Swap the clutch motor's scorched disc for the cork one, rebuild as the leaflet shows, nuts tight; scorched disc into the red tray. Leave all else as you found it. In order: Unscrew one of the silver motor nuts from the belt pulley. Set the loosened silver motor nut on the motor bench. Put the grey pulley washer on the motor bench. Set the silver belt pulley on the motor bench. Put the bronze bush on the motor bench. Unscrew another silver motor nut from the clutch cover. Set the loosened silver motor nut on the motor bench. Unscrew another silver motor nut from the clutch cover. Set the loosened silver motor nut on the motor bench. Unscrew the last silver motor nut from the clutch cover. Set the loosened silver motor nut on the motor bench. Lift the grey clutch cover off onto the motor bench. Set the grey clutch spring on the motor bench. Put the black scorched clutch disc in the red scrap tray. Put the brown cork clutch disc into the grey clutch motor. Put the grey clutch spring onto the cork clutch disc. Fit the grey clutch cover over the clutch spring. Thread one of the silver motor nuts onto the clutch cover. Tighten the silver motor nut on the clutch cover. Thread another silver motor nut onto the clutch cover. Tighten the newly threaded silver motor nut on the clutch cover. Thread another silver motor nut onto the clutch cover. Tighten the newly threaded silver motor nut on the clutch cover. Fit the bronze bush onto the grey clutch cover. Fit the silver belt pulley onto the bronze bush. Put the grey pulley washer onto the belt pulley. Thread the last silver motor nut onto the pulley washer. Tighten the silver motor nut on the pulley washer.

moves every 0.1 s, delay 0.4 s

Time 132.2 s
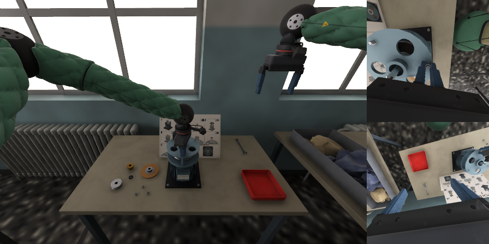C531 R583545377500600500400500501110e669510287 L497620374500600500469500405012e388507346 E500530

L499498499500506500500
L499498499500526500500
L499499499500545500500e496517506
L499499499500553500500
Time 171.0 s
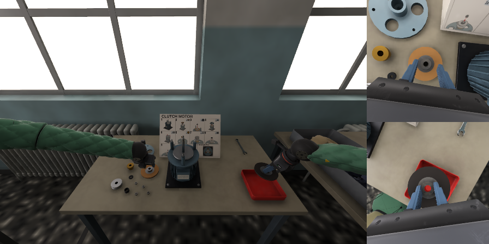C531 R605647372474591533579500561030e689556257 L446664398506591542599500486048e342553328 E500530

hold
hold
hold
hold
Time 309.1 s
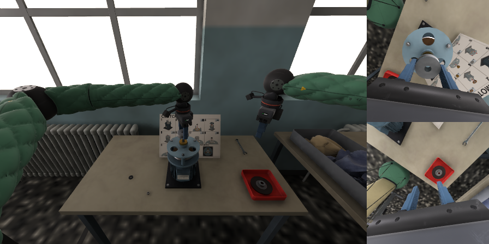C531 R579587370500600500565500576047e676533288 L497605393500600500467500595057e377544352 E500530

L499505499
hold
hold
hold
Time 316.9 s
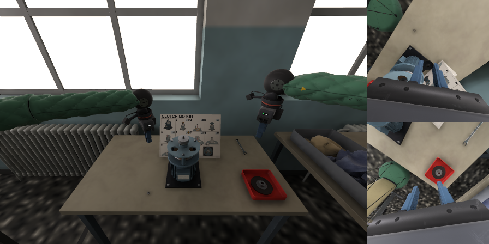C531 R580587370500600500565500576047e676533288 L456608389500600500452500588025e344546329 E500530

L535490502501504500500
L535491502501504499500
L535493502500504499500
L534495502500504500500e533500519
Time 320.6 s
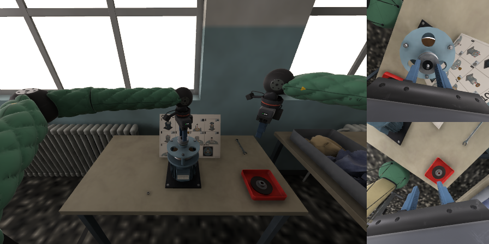C531 R579587370500600500565500576047e676533288 L497609393500600500467500594038e377546352 E500530

L476482483500499500500e483493490
L462495473500498500500e467502482
L452508467500498500500e459507476
L449518465499498500500
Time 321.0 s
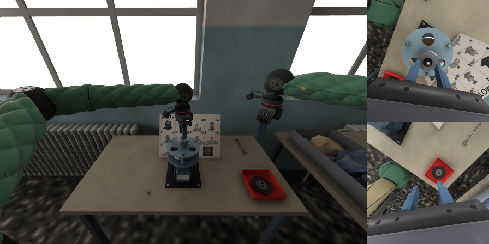C531 R579587370500600500565500576047e676533288 L497603392501600500467500595038e377544351 E500530

L450523465499498500500
L454530468500498500500
L458539470500498500500e465521471
L465547475499498501500e472523476
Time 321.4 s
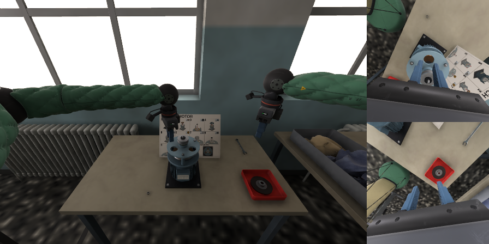C531 R579587370500600500565500576047e676533288 L482602382500600501465499594026e362542343 E500530

Re496498506 L471554479499498501500e479527482
L478559485500498500500e487530488
L484560489500498500500e492529492
L489564492500498500500e499531498
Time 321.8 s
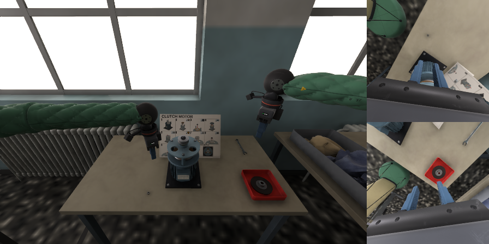C531 R580587370500600500565500576047e677534288 L461619367500600501462500592026e343550329 E500530

L494562496500498500500
L497555497
L499541498501499500500
L500525498
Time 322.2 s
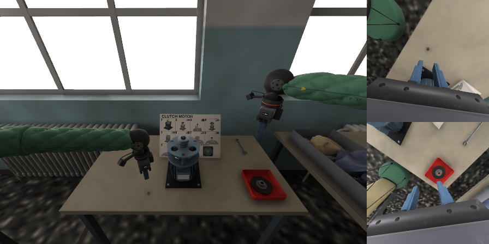C531 R580587370500600500565500576047e676533289 L452646362500600500459500591026e336562322 E500530

L499510499
hold
hold
L500499499
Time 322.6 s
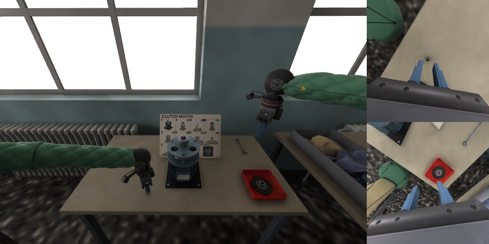C531 R580587370500600500565500576047e676533288 L451668360500600500457500590026e337574322 E500530

hold
hold
L500499500
hold
hold
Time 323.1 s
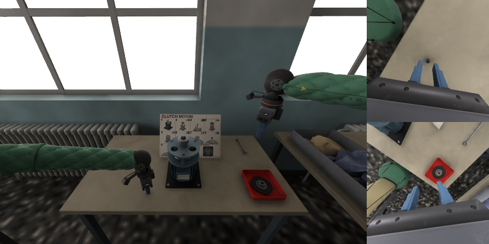C531 R580587370500600500565500576047e676533288 L451669361500600500457500590026e337575322 E500530

hold
L499506499
L500513499e505505505
L500514499500501500500
L500512499
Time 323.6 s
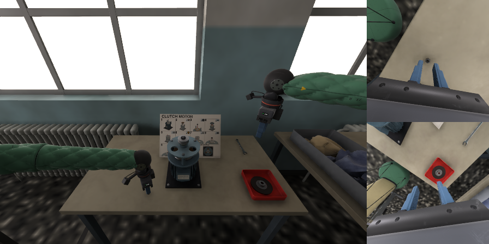C531 R580587370500600500565500576047e676533288 L451669361500600500457500590026e337575322 E500530

L499508499
L499504499500500500474
L499501499
hold
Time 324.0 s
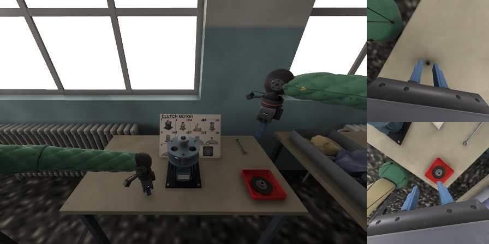C531 R580587370500600500565500576047e676533288 L451674361500600500458500591026e339577323 E500530

hold
hold
hold
hold
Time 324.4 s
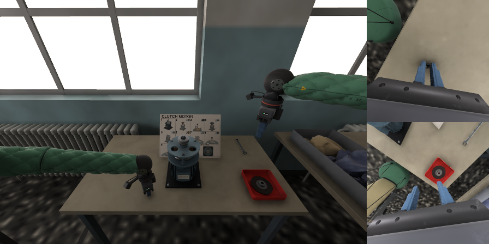C531 R580587370500600500565500576047e676533288 L451677361500600500458500591012e339578323 E500530

hold
L499498499
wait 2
L499499499
hold
L499497499
L499485499
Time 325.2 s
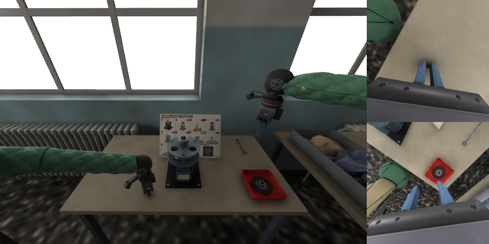C531 R580587370500600500565500576047e676533288 L451677361500600500458500591012e339578323 E500530

L499470499500497499500
L500453499500485500500e495483498
L501440499500472500500e496476499
L502435501500462500500e498477500
L504436503499458500500e500480502
L509436506499456500500e505477508
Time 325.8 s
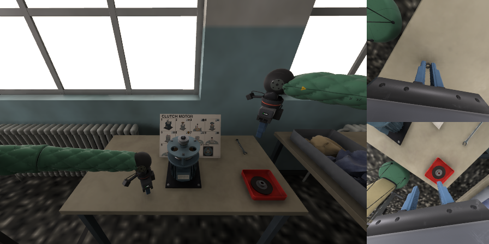C531 R580587370500600500565500576047e676533288 L451670361500600500456500590012e337576322 E500530

L514436509500456500500e510476513
L520440513500457500500e518478519
L526444517500456500500e525477525
L533453522500456500500e533481531
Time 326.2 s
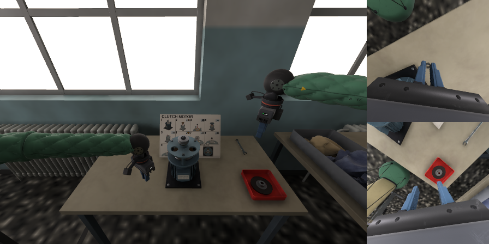C531 R580587370500600500565500576047e676533289 L452644362500600500417500556012e335566321 E500530

L539459527500456500500e539481534
L545470530500456499500e546484536
L548479532501457499500e551489536
L549483533501457500500e552490534
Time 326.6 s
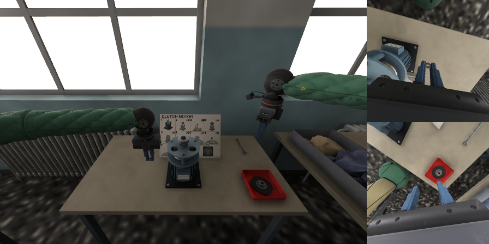C531 R580587370500600500565500576047e676533289 L461617368500600500400500492012e342554328 E500530

L546486532501457500500e551492530
L536496524501462499500e540498522
L522505515501470499500
L508505507501483500500
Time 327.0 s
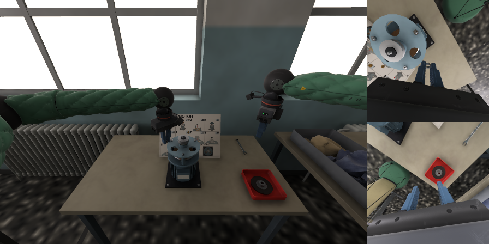C531 R580587370500600500565500576047e676533288 L480604381500600499427499431012e360546342 E500530

hold
hold
hold
L500501499
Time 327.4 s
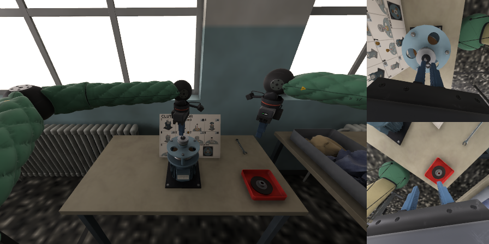C531 R579587370500600500565500576047e675533288 L496602392500600499476499403012e376543351 E500530

L500502499
L499505499
L499507499
L499508499
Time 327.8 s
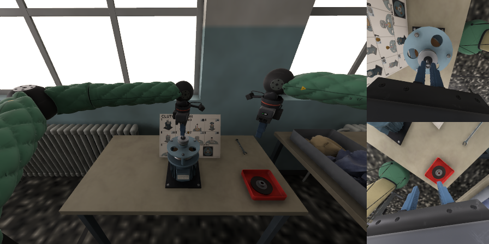C531 R579587370500600500565500576047e676533288 L497602392500600500481500402012e378543352 E500530

L499507499
hold
L499500499
hold
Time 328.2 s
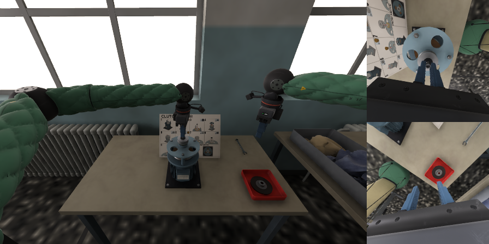C531 R579587370500600500565500576047e676533288 L497605393499600500481500402012e378545352 E500530

hold
L499499499500523499500
L499499499500546499500e503507502
L499499499500553500500
L499499499500555500500e505507503
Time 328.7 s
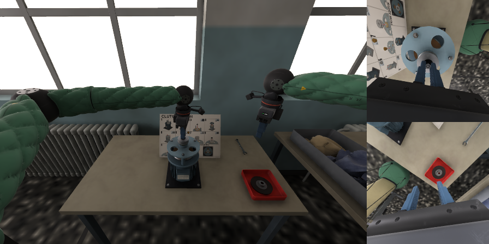C531 R579587370500600500565500576047e676533288 L497607393499600500481500402012e378546352 E500530

L499499499500555500500
L499499499500554500500e505507503
L499499499500554500500
L499499499500554500500e503505502
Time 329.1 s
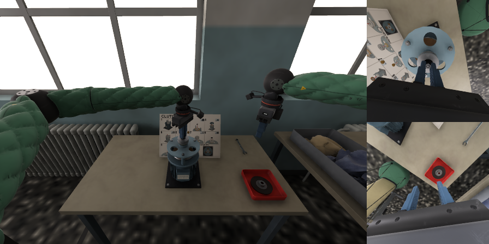C531 R579587370500600500565500576047e676533288 L497607393500600500433500426012e378547352 E500530

L499499498500554500500
L499499498500555500500
L499499498500554500500e503506502
L499499498500553500500
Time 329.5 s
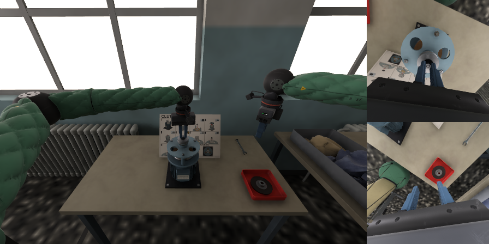C531 R579587370500600500565500576047e676533288 L497607393500600500400500501012e377549352 E500530

L499499499500553500500e503505502
L499499499500554500500
L499499499500554500500
L499499499500555500500e503506502
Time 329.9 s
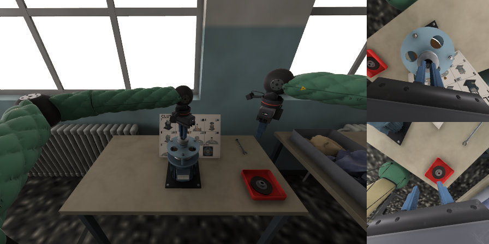C531 R579587370500600500565500576047e676533288 L497607392500600500426500568012e377550352 E500530

L499499499500555500500
L499498499501555500500e504504502
L499498499501555500500
L499498499500555500500e504503502
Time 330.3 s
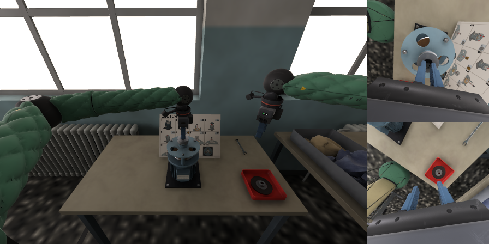C531 R579587370500600500565500576047e676533288 L497607393500600500509500600012e377552352 E500530

L499498499500553500500
L499498499500554500500
L499498499500554500500e503506502
L499498499501553500500
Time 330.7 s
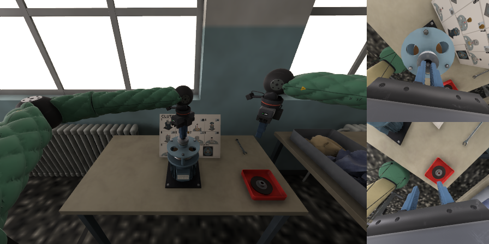C531 R579587370500600500565500576047e676533288 L497607392500600500574500568012e377553352 E500530

L499498499500553500500e504502502
L499498499500536500500
hold
L499498499500502500500
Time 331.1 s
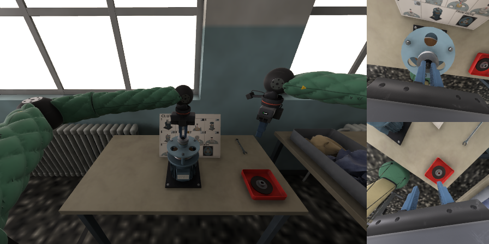C531 R579587370500600500565500576047e676533288 L497607392500600500598500482012e377554352 E500530

hold
L499498499500500499510
L499498499500500499508
hold
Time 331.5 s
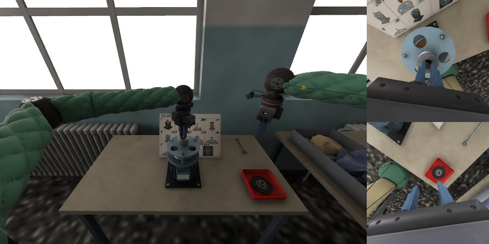C531 R579586370500600500565500576047e676532288 L497607392499600500576500435012e377553352 E500530

hold
L499499499500499500500
L499499499500482500500
L499499499500459500500
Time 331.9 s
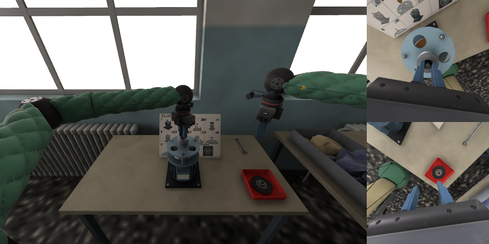C531 R579586370500600500565500576047e676532288 L497607392500600500575500434018e377553352 E500530

L499498498500448500500e504499502
L499498498500447500500
L499498499500445500500
L499499499500446500500e504501502
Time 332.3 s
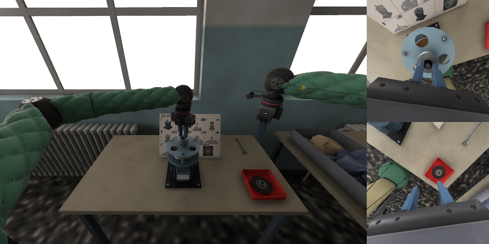C531 R579586370500600500565500576047e676532288 L497607393500600500587500451020e377553352 E500530

L499498499500446500500
L499498499500446500500
L499499499500447500500e504500502
L499499499500447500500
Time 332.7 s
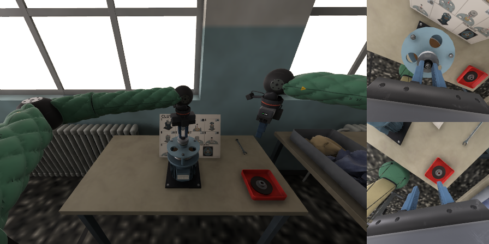C531 R579587370500600500565500576047e676533288 L497607393500600500595500531020e377554352 E500530

L499498499500445500500e504500502
L499499498500445500500
L499498499500446500500e504500502
L499498499500446500500
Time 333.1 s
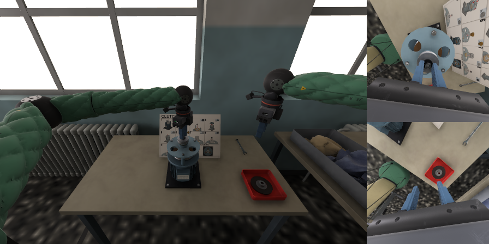C531 R579587370500600500565500576047e676533288 L497607392500600500551500586020e377552352 E500530

L499498499500446500500e504500502
L499499499500446500500
L499498499500445500500e505497502
L499499498500445500500
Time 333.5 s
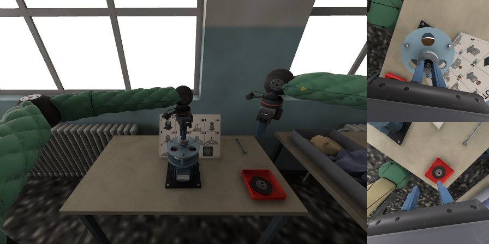C531 R579587370500600500565500576047e676533288 L497607392500600500470500596020e377551352 E500530

L499498499501445500500
L499498499501446499500e504500502
L499498499500446499500
L499498498500446499500e505498502
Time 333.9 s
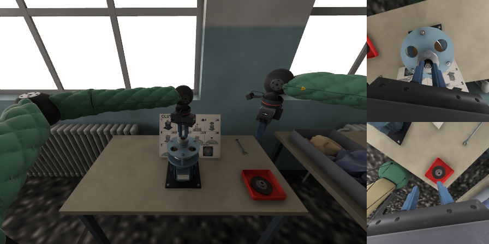C531 R579587370500600500565500576047e676532288 L497607393500600500406500533020e378549352 E500530

L499499498500446500500
L499498499500447500500
L499499499500446500480e504499502
L499499499500459499500
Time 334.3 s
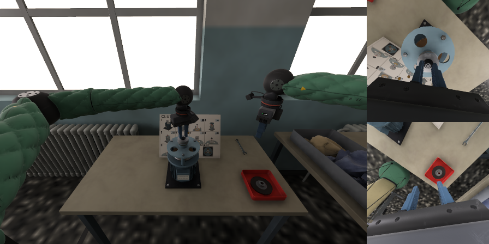C531 R579587370500600500565500576047e676533288 L497607393500600500412500452020e377548352 E500530

L499498499500483500500
L499498499500496500500
hold
L499498499500515500500
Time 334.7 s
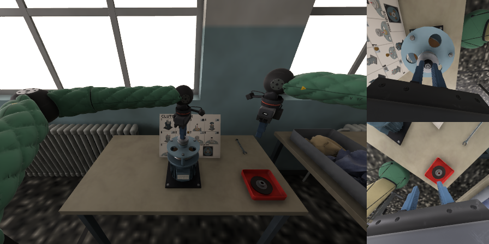C531 R579587370500600500565500576047e676533288 L497607392500600500466500406020e378546352 E500530

L499498499500537500500e505506503
L499498499501550500500
L499498499501554500500e503505502
L499498499500554500500
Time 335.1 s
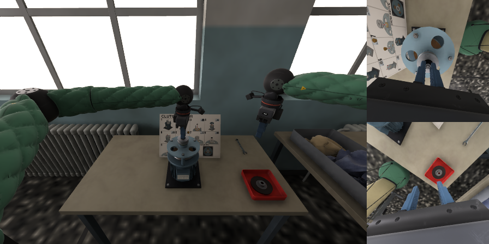C531 R579587370500600500565500576047e676533288 L497607392500600500478500402012e378546352 E500530

L499498499500554500500
L499498499500555500500e505508503
L499498499500554500500
L499498499500554500500e503505502
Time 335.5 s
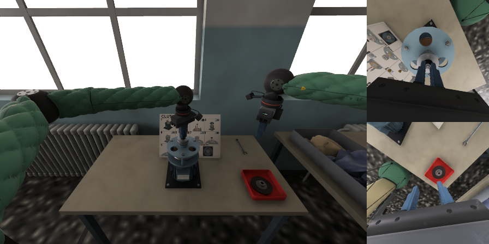C531 R579587370500600500565500576047e676533288 L497607392500600500418500443012e377547352 E500530

L499498499500554500500
L499498499500554500500e506504503
L499498499500555500500
L499498499500555500500
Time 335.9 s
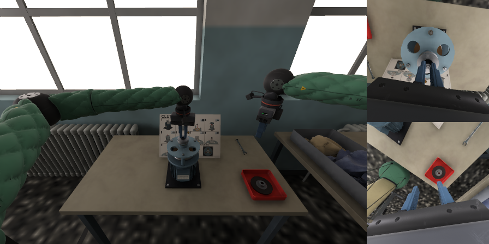C531 R579587370500600500565500576047e676533288 L497607392500600500403500523012e377550352 E500530

L499498499500554500500e506505503
L499498499500554500500
L499498499501555500500
L499498499500554500500e503506502
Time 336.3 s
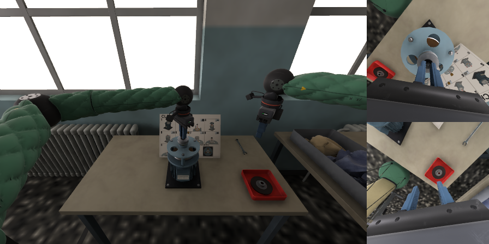C531 R579587370500600500565500576047e676533288 L497607392500600500452500588012e377550352 E500530

L499498499500553500500
L499498499500555500500e506503503
L499498498500554500500
L499498498500554500500
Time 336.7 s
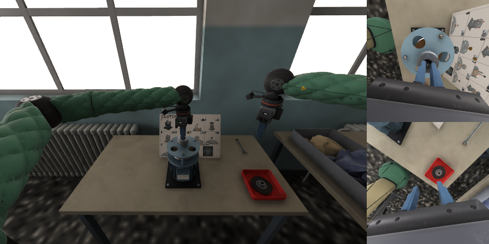C531 R579587370500600500565500576047e676533288 L497607392500600500532500595012e377552352 E500530

L499498498500554500500e504504502
L499498498500555500500
L499498498500554500500e504504502
L499498498500554500500
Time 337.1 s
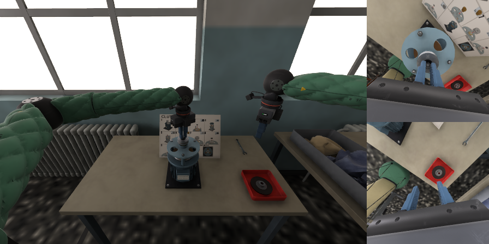C531 R579587370500600500565500576047e676533288 L497608392500600500587500549012e377553352 E500530

L499498498500544500500
L499498498500522500500
hold
hold
